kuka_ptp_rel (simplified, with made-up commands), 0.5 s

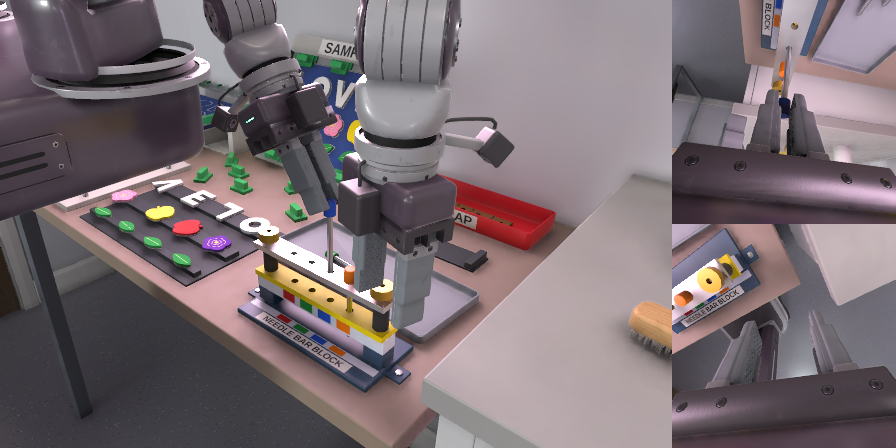R joints 55 9 54 118 96 0 47, 183 -365 948, 0 1 -100, -31 -95 -1, 50. L joints -57 32 35 99 -53 -21 22, 253 -221 970, 1 -53 -85, 100 1 1, 13. Torso joints 822. Base. Camera -152 -597 1239, 66 58 -48, 66 -75 1

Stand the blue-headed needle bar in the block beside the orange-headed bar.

L: PTP_REL {A1 0.01, A2 5.24, A3 4.85, A4 -6.74, A5 6.25, A6 -2.16, A7 -6.76}
L: GRIP(8.3)
